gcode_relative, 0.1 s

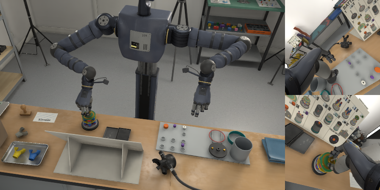R 487 -189 101, -1 1 -100, 100 2 -1, 17, tips 15 30 124, 24 62 126, 6 63 125, -9 39 58, -21 39 53. L 440 379 234, 0 0 -100, -100 0 0, 31, tips 15 -24 125, 24 -70 126, 6 -70 125, -10 -40 66, -21 -39 59. Base. Camera 1375 335 1112, -73 -18 -66, -26 96 3

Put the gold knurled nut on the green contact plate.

T1 G91 G1 X-0.1 Y-0.6 Z0.1 A-0.4 B-0.2 C-9.0 S2.1
T1 M100 (thumb) -0.5 -4.0 1.1
T1 M100 (index) 0.6 2.6 0.8
T1 M100 (middle) 0.2 2.3 0.8
T2 G91 G1 X0.0 Y0.0 Z0.0 A0.0 B0.0 C0.0 S30.4
